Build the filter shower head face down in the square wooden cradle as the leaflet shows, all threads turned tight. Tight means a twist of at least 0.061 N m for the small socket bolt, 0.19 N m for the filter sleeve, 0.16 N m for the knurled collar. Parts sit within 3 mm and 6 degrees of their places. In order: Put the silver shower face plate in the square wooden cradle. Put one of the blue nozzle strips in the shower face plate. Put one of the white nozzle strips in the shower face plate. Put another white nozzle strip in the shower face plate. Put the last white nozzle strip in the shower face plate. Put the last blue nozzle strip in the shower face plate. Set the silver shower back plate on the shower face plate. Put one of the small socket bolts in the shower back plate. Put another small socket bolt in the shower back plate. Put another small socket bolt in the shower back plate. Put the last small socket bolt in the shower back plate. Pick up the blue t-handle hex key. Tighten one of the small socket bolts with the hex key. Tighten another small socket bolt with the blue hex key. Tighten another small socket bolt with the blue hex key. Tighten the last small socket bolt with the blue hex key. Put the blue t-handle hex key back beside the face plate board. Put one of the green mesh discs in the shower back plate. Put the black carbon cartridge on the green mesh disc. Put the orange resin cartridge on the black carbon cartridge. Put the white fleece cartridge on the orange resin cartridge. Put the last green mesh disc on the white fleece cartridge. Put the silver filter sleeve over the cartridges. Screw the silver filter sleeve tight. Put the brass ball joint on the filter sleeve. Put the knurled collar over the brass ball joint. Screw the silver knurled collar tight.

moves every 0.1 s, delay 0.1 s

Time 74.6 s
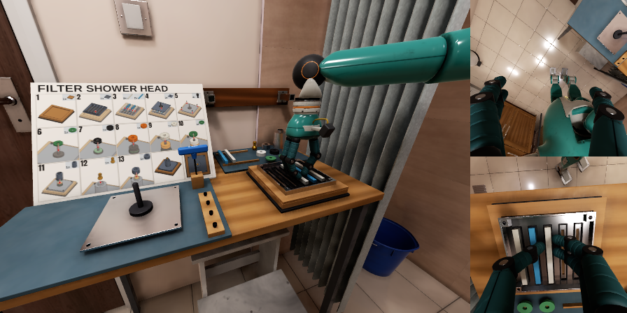C522 R543555348504600491406501467011t500485646i512514647m488514647e607489320 L426469225500600500562500578126t500575645i512426647m488426647e406434157 E448522

hold
hold
Rt500499500
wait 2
R498494501t500501500i500499500m500499500
R495489504
R486491512501500501500
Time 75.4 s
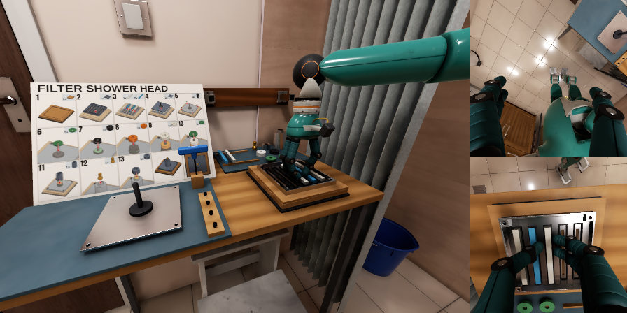C522 R543554348504600491406501467014t500484646i512515647m488515647e607489320 L426469225500600500562500578126t500575645i512426647m488426647e405434157 E448522

R477497520
R468500528502500501500
R463500533
R460499535503500501500
